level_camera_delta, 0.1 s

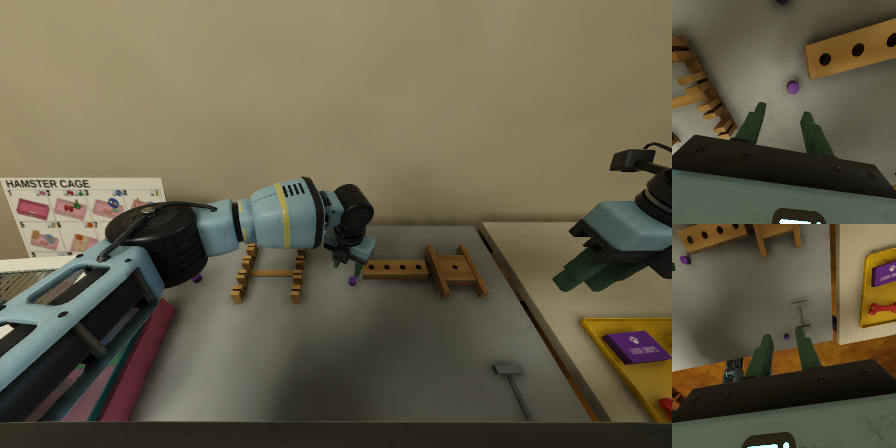R 331 267 159, 1 100 0, 100 -1 0, 32. L 29 499 336, -1 100 -1, 88 0 -47, 50. Base. Head 0 45. Camera 1352, 0 71 71, 100 0 0

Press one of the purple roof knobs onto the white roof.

R500500500500500500500 L518527510501502500500 B500500500 E499500
